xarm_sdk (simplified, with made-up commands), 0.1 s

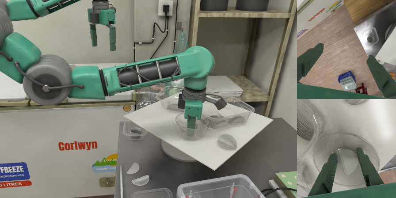R 444 -509 999, 16 10 -98, -84 -50 -18, 44. L 473 -59 1198, 0 0 -100, 0 -100 0, 104. Base. Camera -156 -832 1424, 69 58 -43, 65 -76 1
right.set_servo_cartesian([444.1, -508.9, 998.7, -169.4, 0.1, -59.2])
right.set_gripper_position(363)
left.set_servo_cartesian([472.7, -59.4, 1198.0, 179.9, 0.0, 0.0])
left.set_gripper_position(850)
base.move(0.0, 0.0, 0.0)

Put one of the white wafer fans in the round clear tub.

right.set_servo_cartesian([446.9, -508.8, 1003.5, -165.1, -0.1, -58.7])
right.set_gripper_position(322)
left.set_servo_cartesian([472.7, -59.5, 1198.0, 179.9, 0.0, 0.0])
base.move(0.2, 0.0, 0.0)
